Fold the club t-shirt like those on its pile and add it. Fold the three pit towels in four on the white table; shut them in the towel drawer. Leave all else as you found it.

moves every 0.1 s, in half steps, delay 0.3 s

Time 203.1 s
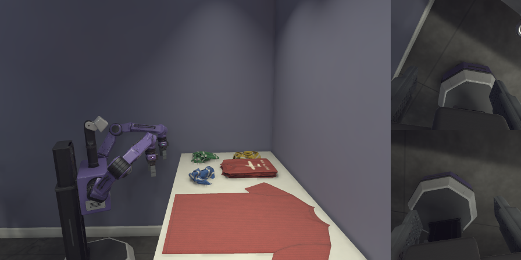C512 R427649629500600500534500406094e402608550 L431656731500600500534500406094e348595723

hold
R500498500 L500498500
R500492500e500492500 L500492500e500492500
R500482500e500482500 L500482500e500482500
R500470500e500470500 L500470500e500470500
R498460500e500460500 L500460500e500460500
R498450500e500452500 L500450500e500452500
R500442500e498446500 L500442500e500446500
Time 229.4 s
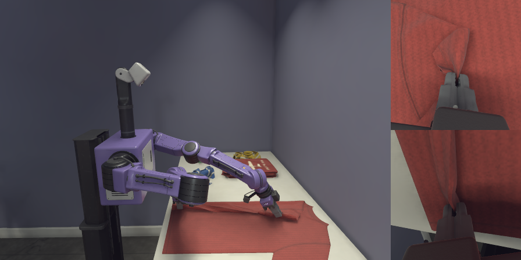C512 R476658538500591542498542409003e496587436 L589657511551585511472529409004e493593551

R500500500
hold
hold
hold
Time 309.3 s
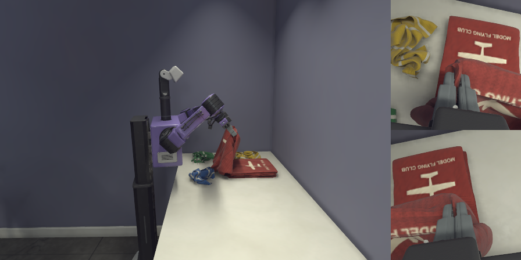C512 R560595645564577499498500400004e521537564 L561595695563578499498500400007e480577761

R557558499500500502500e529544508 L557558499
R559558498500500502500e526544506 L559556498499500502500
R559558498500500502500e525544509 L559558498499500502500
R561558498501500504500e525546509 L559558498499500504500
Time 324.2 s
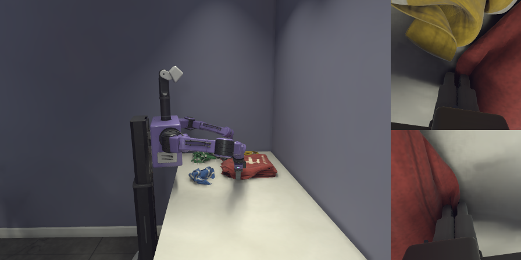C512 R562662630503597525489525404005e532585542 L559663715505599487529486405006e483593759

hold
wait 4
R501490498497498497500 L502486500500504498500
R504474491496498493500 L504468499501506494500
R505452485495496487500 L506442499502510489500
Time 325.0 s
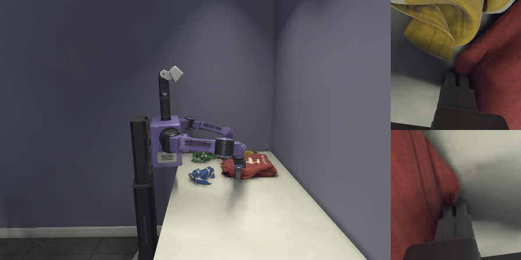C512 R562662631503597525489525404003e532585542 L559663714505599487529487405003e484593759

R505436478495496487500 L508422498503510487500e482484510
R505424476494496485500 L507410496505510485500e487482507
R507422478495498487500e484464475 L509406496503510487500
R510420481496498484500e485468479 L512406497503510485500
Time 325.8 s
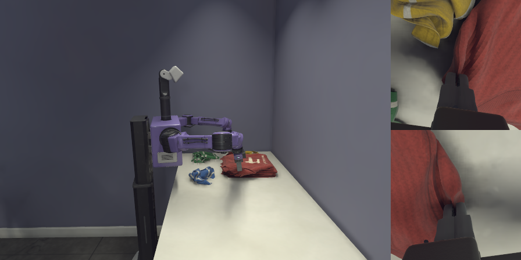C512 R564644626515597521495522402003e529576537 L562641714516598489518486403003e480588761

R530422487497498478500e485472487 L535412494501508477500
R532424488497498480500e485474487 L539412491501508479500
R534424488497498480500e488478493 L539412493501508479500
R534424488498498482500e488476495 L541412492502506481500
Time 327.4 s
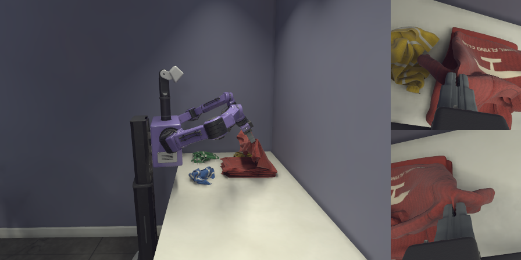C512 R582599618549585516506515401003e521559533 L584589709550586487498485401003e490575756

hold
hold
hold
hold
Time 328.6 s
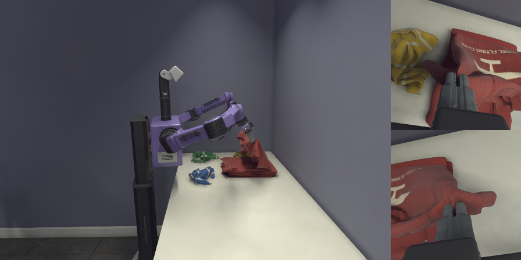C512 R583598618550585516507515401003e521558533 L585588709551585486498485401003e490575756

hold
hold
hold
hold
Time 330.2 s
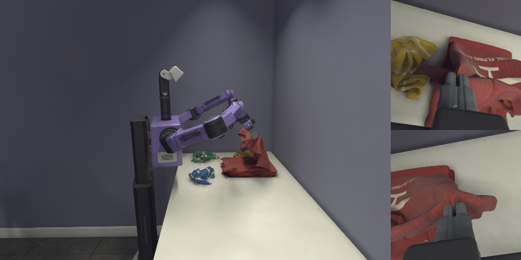C512 R587592617553583517509515402003e521558533 L589581709554583486498485401003e492573754

R530386480501496477500 L523380494503500477500e520464471
R520386479499496478500 L515380492503500477500e512464474
R511384479498496476500 L506380492503500477500e509460475
R497384480499498478500 L492380492503500477500e502460481
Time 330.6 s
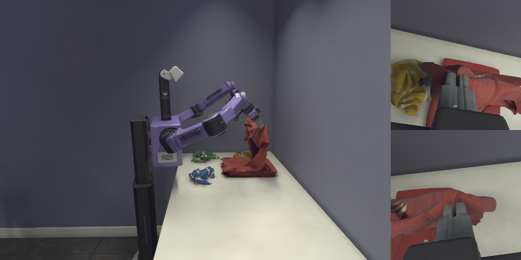C512 R595574614562576519513514402003e520555534 L595563709564576487496487401003e497567749

R487384480501500477500 L479382491503498479500e498460482
R475386481501500479500 L465384490501498479500
R469390481499500480500 L456390486502498481500
R463392482499500480500e477472497 L449392483502498481500
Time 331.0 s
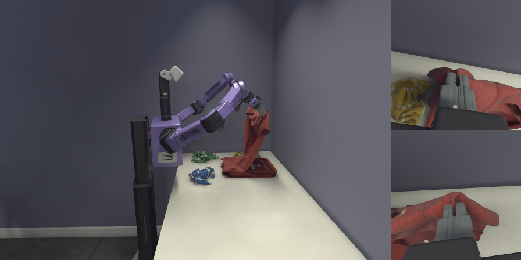C512 R597555611571567520516512402003e518551534 L596543707573567488494489401003e499560744

R461394483500500482500e479476497 L444396482504498481500
R459394483500500482500e479476499 L444396482504498481500
R460396481498500482500e477474499 L444396482504498481500
R460396479498500482500e476472502 L446396480502498483500
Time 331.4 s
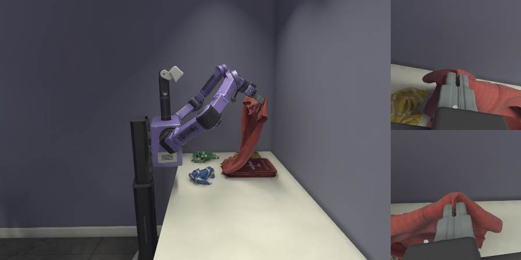C512 R592537608579558520517510402003e514546533 L589524705580559490494491401003e497553743

R461394476500500482500e477472506 L445394478502498483500
R461394474500502484500e480472509 L447394478502498483500
R463394474498504484500 L447394476503496485500
R463396474498504484500 L448396473503496485500e486448458
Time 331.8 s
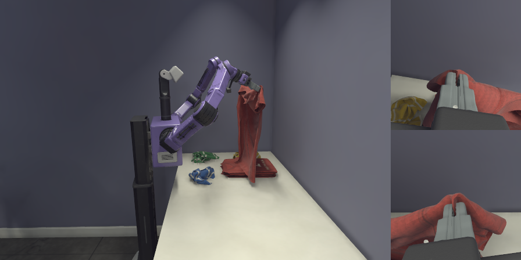C512 R586522605584551520518508402003e510542533 L581509702585551492495493400003e494546741

R461396472498504484500 L448398471503496485500e485448452
R460398470500504484500 L447398469504496483500e482450451
R462402470500504484500 L447400469505496485500e477450448
R469418474499504486500 L455418474503496487500e481458455
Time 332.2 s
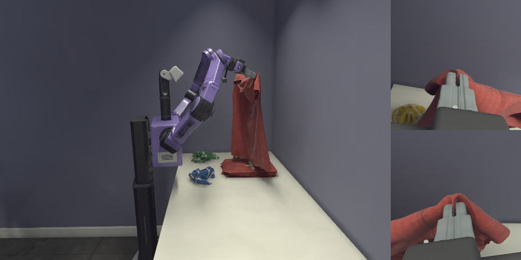C512 R579502600589543518517505402003e506537534 L571489698590543494496495400003e491538735

R477440481 L466440479502498489500
R485464489499502494500 L481466488
R495484497
hold
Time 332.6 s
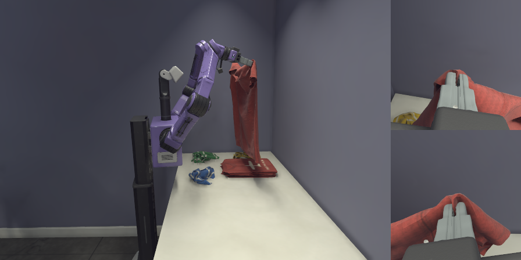C512 R573486595592535516516504401003e502532537 L563474693593536497498497400003e488529726

hold
hold
hold
hold
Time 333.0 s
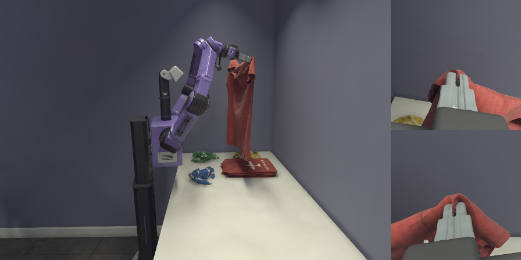C512 R572483595593534515515503401003e501531538 L561471692594534497498497400003e487527724

hold
hold
hold
hold
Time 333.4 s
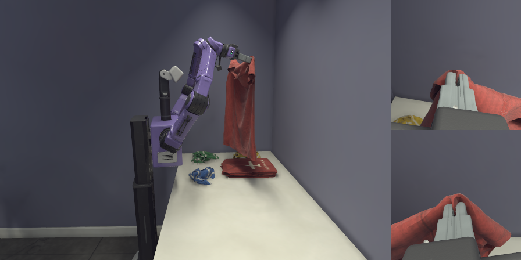C512 R572483594593534515515503401003e501531538 L561471692594534497498497400003e487527724

hold
hold
hold
hold
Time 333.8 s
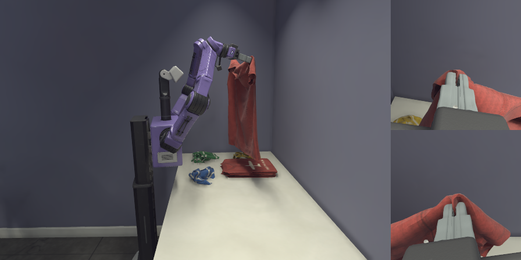C512 R572483594593534515515503401003e501531538 L561471692594534497498497400003e487527724

hold
hold
hold
hold
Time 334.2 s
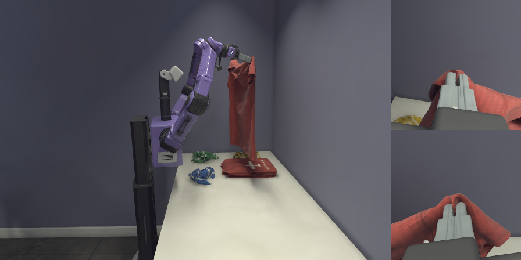C512 R572483594593534515515503401003e501531538 L561471692594534497498497400003e487527724

B498500505
B494500514
B489500527
L493496504 B485499539
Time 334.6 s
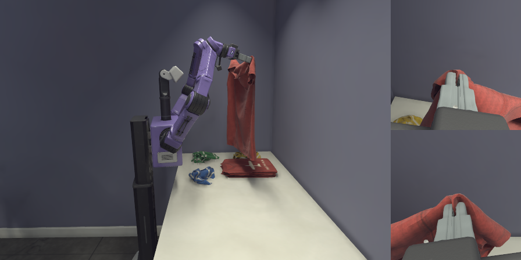C512 R572483594593534515515503401003e501531538 L561471692594534497498497400003e487527724

R493496504 B481499550
L493498506 B477499558
R497498503 L495500503500498500500 B473498565
B471498572
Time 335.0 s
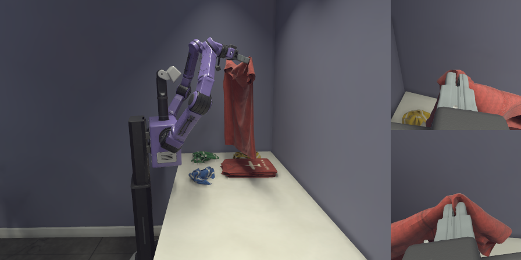C512 R570483606591534524524503403003e504531542 L551471702594534506507497400003e476527726

R496498501500498500500 B470498575
B469498576
B469498577
R500500498 B470498575
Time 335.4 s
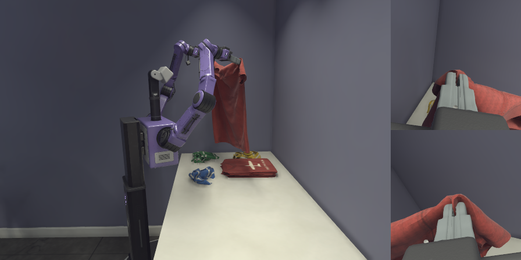C512 R561483630585534541543503410003e509530554 L522471721591534525528497404003e446527729

B471498571
B473498566
B477498558
R501500498 B481499549
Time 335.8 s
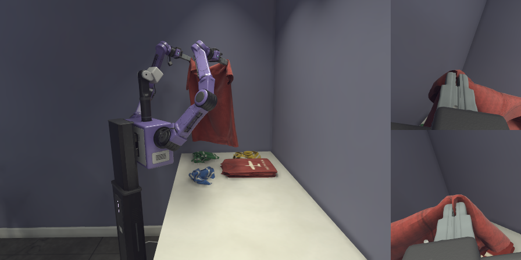C512 R547483652574534558561503421003e512530568 L491471733584534543547497412003e410527724

L506500501 B484499538
R506502499 B488499528
L506500499 B494499516
R503500497 L506500499 B497499505
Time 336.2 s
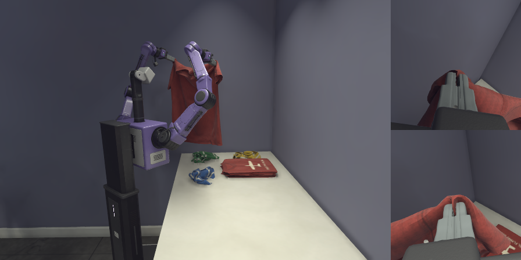C512 R530483670561534571575503434003e512530580 L459471738574534559563497422003e384527715

B494499500
L504500501 B485499500
B476499500
B467500498
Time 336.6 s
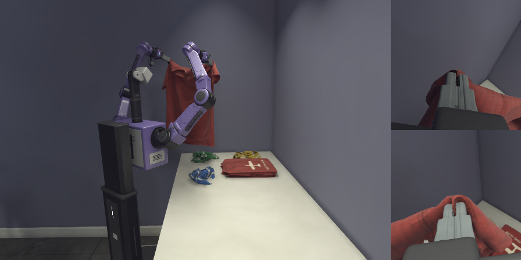C512 R526483673558534574578503437003e512530583 L453471738571534562566497425003e376527711

B459500496
B452500497
B446500498
B440500498
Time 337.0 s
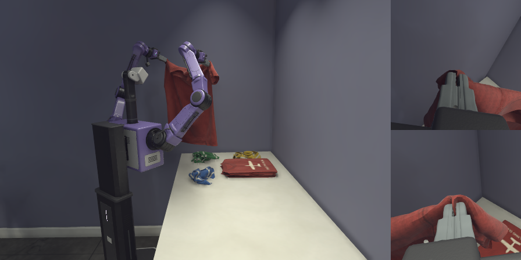C512 R519483665558534574578503438003e506531577 L445471730571534562566497425003e370527703

R497498497 B436500499
B433500499
B431500499
B430500499
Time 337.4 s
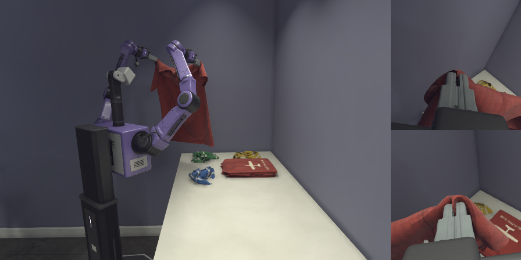C512 R503484646558534574578503438003e491531559 L430471711571534562566497425003e355527686

B431500499
B432500499
B435500499
B439500500
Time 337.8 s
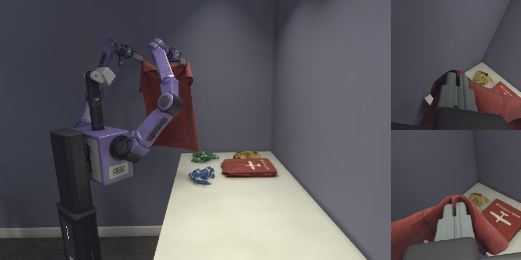C512 R483483623558534574578503438003e471531536 L409471688571534562566497425003e336527664

B444500500
B449500500
B456500499
B464500499
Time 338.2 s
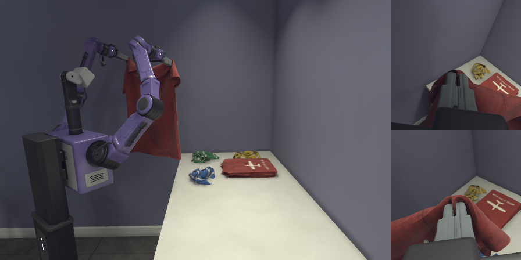C512 R467483604558534574578503438003e453531515 L393471669571534562566497425003e317527642

B473500500
B481500500
B490500500
B497500498
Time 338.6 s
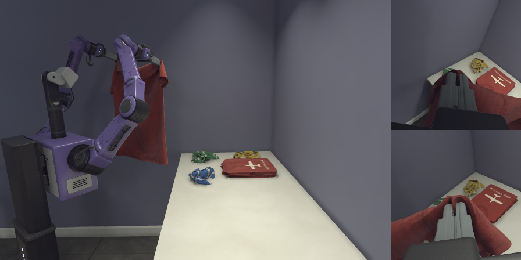C512 R453483587558534574578503438003e440531500 L379471652571534562566497425003e304527627

B500500492
B501500482
B500500470
L501498494 B500500460
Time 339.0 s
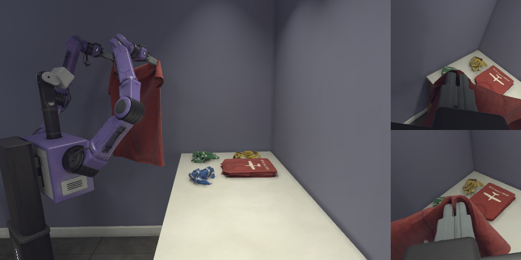C512 R451483584559534574578503437003e436531495 L377471649571534561566497425003e301527623

R500498492502502500500 B500500450
L503498495 B500500442
L504500499 B500500435
R501500498 L502500500500502500500 B500500429
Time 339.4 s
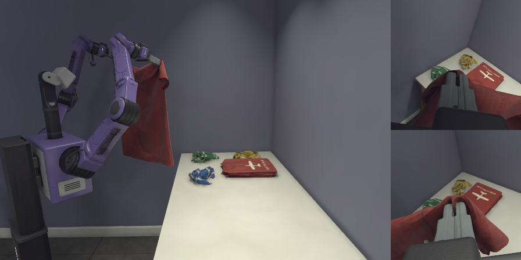C512 R457483572566534567571503429003e434531486 L390471644577534554558497419003e310527625

B500500424
L499498496 B499500422
B499500421
B500500421
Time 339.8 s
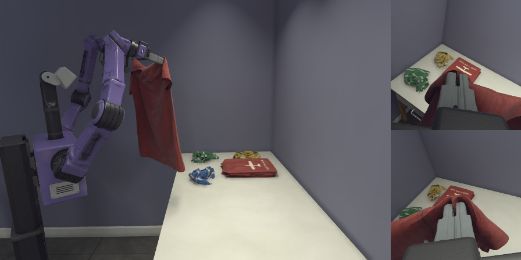C512 R463483549577534555557503418003e424531467 L411471632585534539543497410003e330527627

B500500422
B500500425
B500500430
B500500437
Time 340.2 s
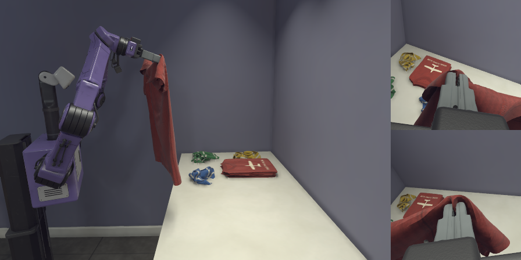C512 R465483516588533535536503407003e408531446 L434471609592534518520497402003e354527624

B499500444
L497500503 B499500453
B500500462
R499498504 L499500504 B500500472
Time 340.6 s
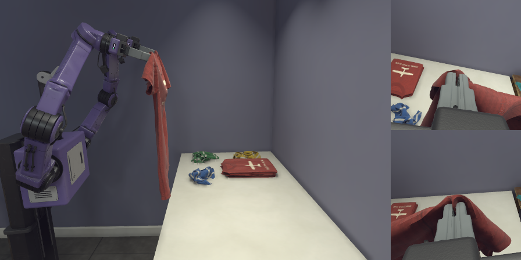C512 R459483485593534514513503401003e389531431 L451471582594534496496497400003e374527616

L501500506 B500500482
R501500506
hold
hold
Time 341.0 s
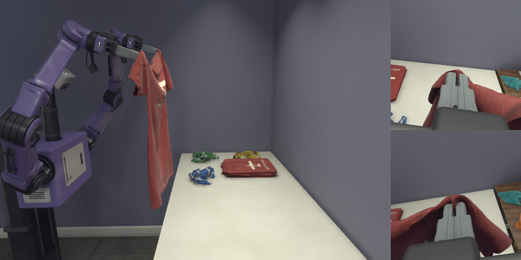C512 R454483472594533504503503400003e377531424 L455471570593534486486497401003e385527611

hold
hold
hold
hold
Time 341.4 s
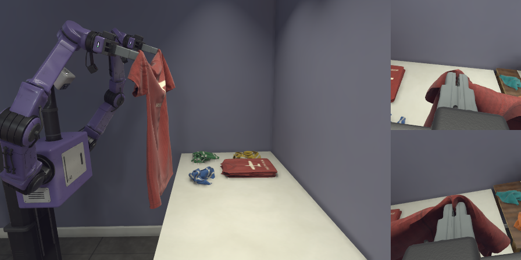C512 R454483471594533503502503400003e376531424 L456471569593534485485497401003e386527610

hold
hold
hold
hold
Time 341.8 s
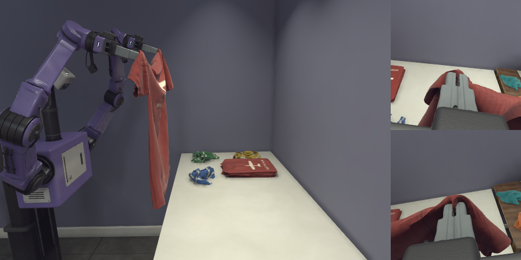C512 R454483471594534503502503400003e376531424 L456471569593534485485497401003e386527610

hold
hold
hold
hold
